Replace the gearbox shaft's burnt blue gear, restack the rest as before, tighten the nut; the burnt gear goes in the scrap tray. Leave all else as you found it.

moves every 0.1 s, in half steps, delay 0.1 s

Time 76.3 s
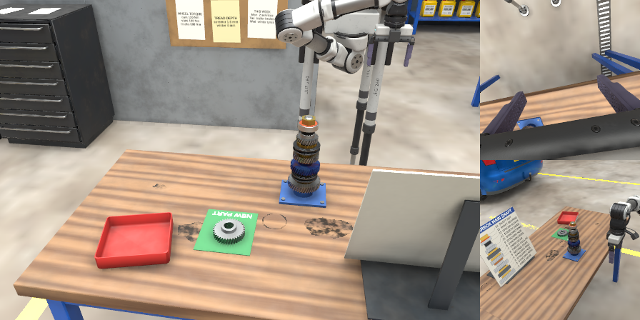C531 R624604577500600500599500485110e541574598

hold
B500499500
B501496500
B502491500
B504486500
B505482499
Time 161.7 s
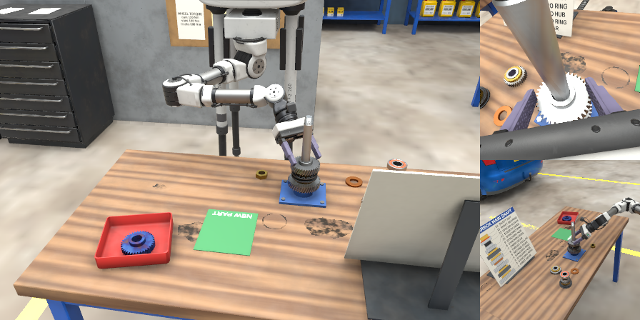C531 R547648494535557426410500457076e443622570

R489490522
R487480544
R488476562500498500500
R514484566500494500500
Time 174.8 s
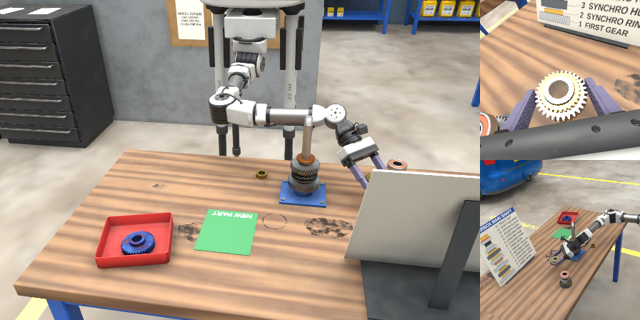C531 R596654479544558432416500446074e485628547

R452378515498504500500e460434509
R442382517498506500500e452436517
R434388518500506500500
R427390520500506498500
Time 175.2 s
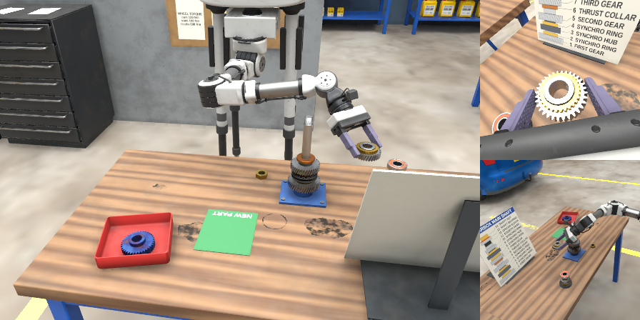C531 R585630482542558430414500448074e477615549

R421394522498506498500
R413404526498506500500
R405420528500506500500
R395440531500508500500
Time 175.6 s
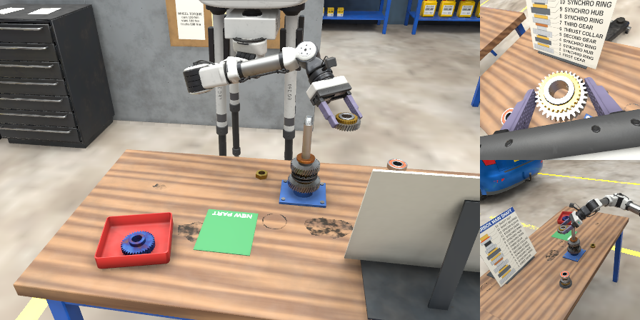C531 R569611487539558428412500452074e465605555

R397462531500508500500
R411482526500506500500
R440500518500504498500
R466516509
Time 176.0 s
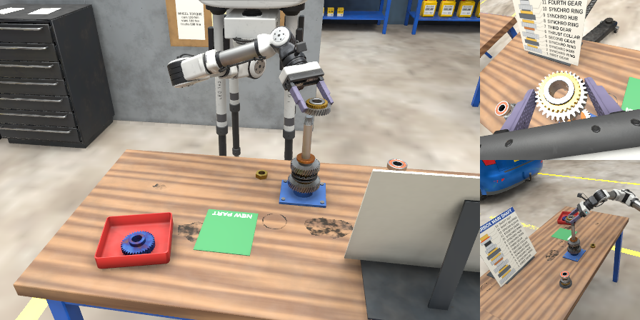C531 R550604493536558427410500455074e451603564

R486516504
hold
hold
hold
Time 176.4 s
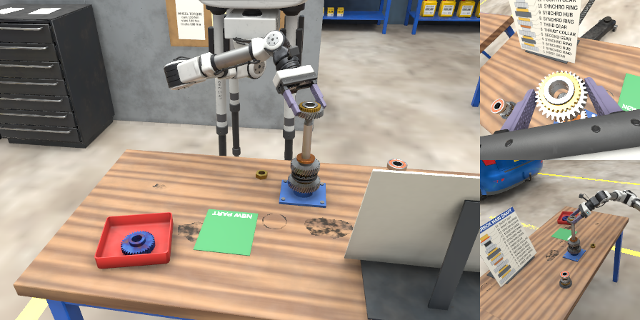C531 R547607494536558427410500456074e447606567

R498510500
R498520502
R500532502498500500500
R500534502
R500540502
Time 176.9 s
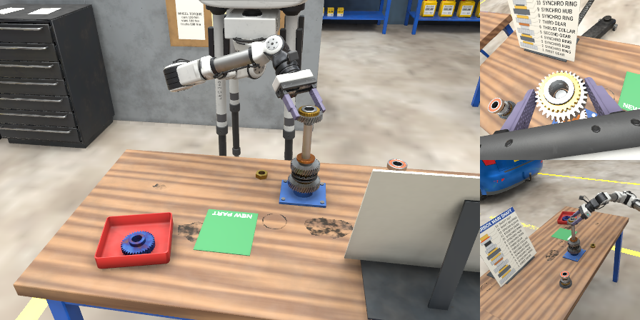C531 R547611494536557426410500456074e447608568

R500544500
R500560502
R500576502
R500586502
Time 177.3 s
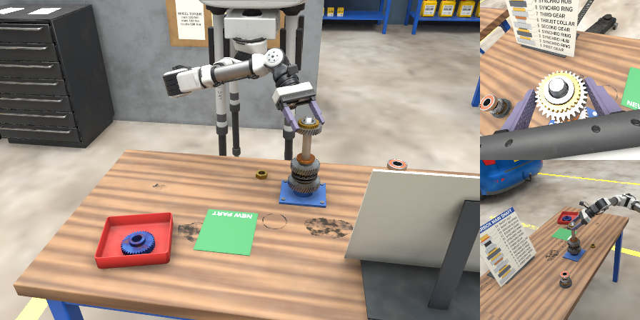C531 R547621494536557426410500456074e445614568

R500582502
R500564502e496534508
R500542504
R500524504
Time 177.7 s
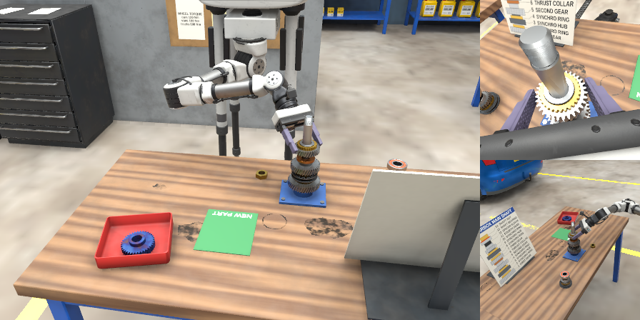C531 R547638494536557426410500456074e444624569

R500516502
R500506502
hold
R500500502
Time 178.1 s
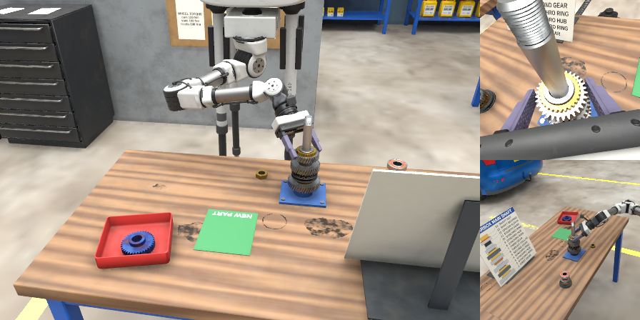C531 R547642494536557426410500456074e444626570

hold
R500502500502500500526
hold
hold
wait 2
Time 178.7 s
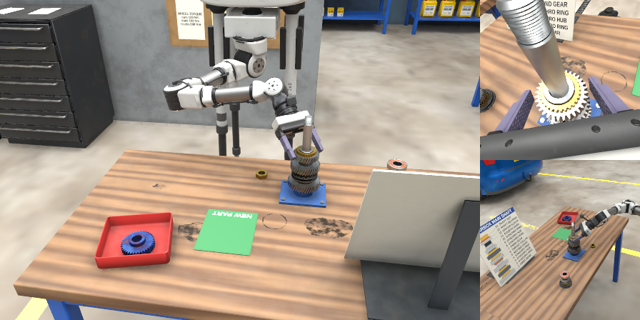C531 R547642494536558426410500456093e444626570

hold
R500500502
R494500512
R487498528
R479498553
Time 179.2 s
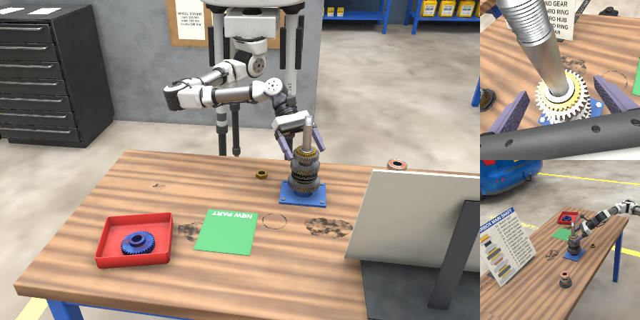C531 R547642495536558427410500456100e444626570

R480500578
R502510586500496500500
R534522581500492500500e500512502
R574538566500490500500e537514463
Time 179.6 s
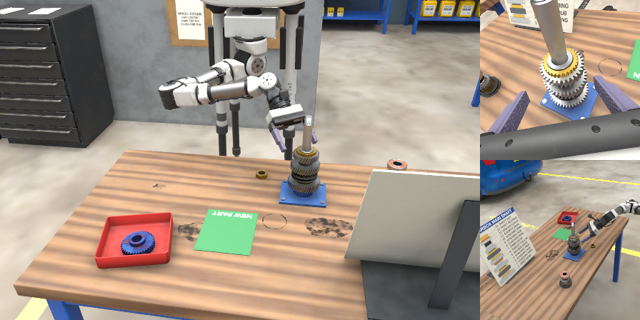C531 R544643509537557427410500456100e438628577

R605546549500490500500
R623546527500488500500
R628544507500488500500
R628540493500490500500e610516427
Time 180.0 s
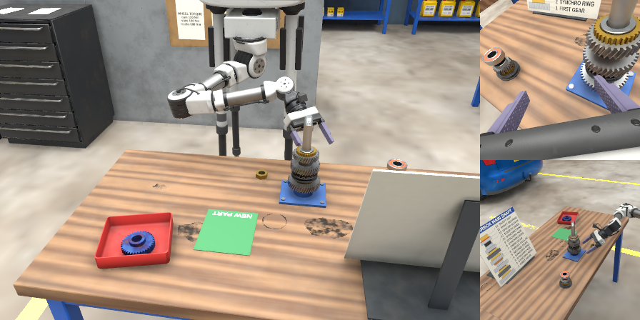C531 R563651519542557429414500449100e450633566

R628540487500490500500e612512437
R628538485500490500500e613512447
R626536483500490500500e611516457
R616532485500490500500e601514469
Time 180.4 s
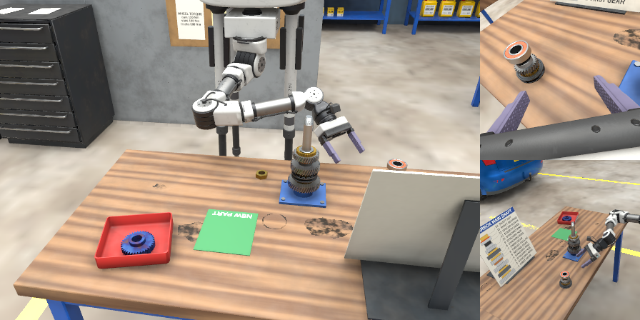C531 R589659517547557433418500443100e473636552

R600528487500492500500e587512478
R570520490500494500500e560508488
R544514493e536504493
R520504495
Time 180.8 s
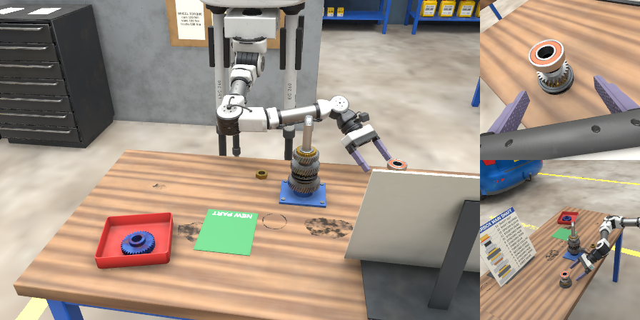C531 R610665514550558436421500439100e491638547

R506500498
hold
hold
hold
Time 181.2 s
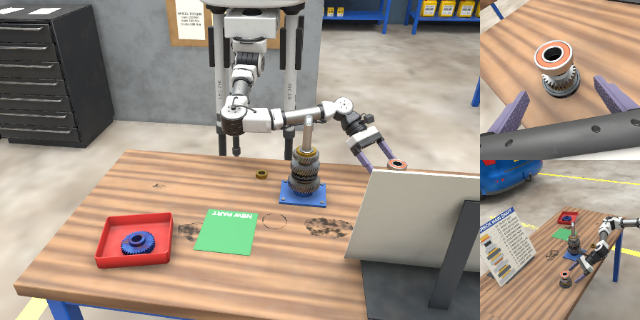C531 R613666514550558436421500438100e493638547

R508510490500498500500
R517522478
R527534467
R531540461
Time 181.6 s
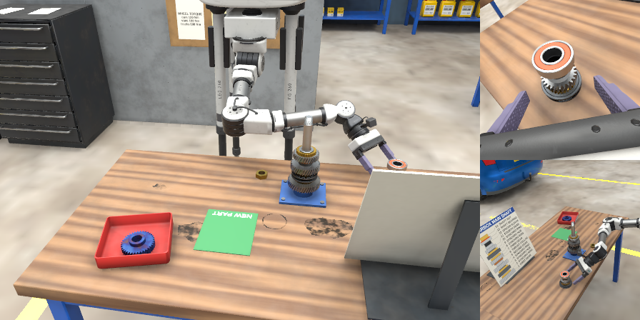C531 R615669511551558436422500438100e494639547

R529538465
R521530473
R510516484
hold
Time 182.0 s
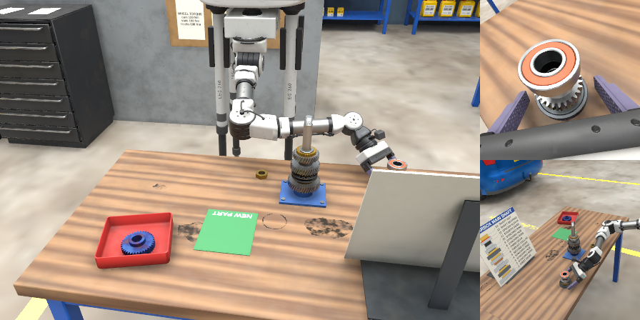C531 R620675504551558436422500438100e500642547

R500500500
hold
R500500500500500500466
hold
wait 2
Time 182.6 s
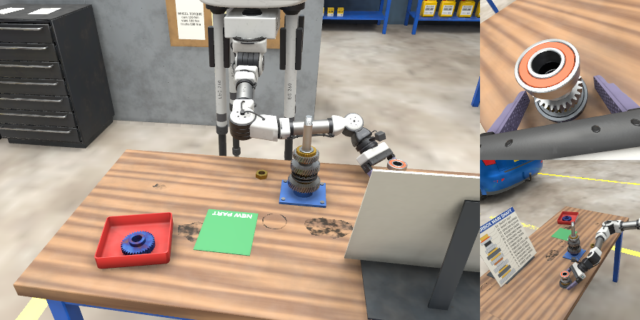C531 R620676504551558436422500438093e500642547

hold
hold
R500498500
R500488500
R500474500
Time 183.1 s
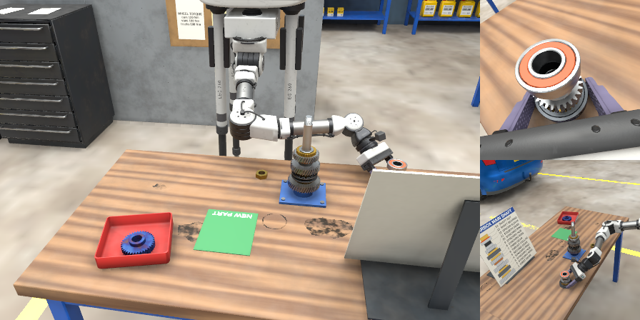C531 R620676504551558436422500438076e500643547

R500444500e500468492
R498412500e500450488
R492380500496502498500e492440488
R482368500e488436490
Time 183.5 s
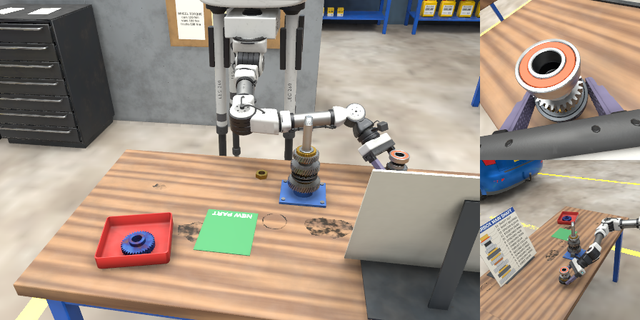C531 R620665504550559437422500438076e501637546

R468362495498502498500e474432493
R452368493498504498500e462434497
R434376488498506498500e450440503
R420386490498508498500e442444507
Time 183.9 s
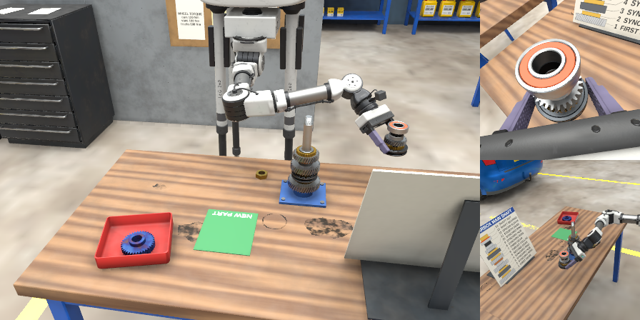C531 R613639503549558435421500439076e496624544

R406394486498510498500
R398406485498510500500
R390408483498510500500
R386418485498510498500
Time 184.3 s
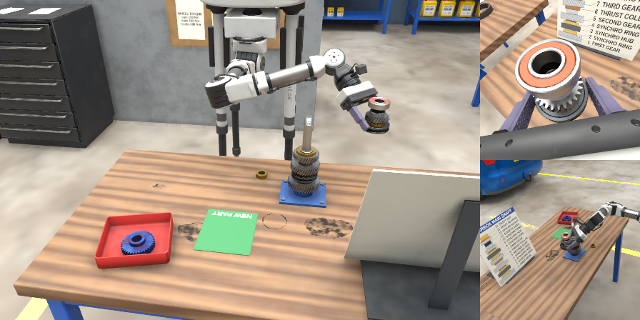C531 R594620500545558432417500444076e483614546

R380430483498510498500
R376444481500512498500
R372460481500512500500
R374474483498512500500
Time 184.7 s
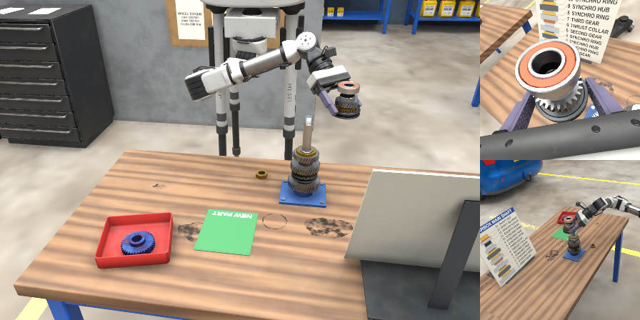C531 R570608497541558429413500450076e467610553

R390486485498510498500
R414492488498508498500
R444496493
R468500497498502500500
